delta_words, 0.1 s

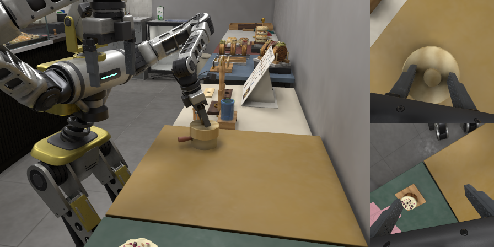R -157 175 723, 0 100 0, 46 0 89, 110. L 67 434 1114, 35 93 9, 23 0 -97, 56. Base. Camera 530, 0 37 93, 100 0 0

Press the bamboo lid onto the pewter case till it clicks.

R right 0 L up 16 open 40 B500500500
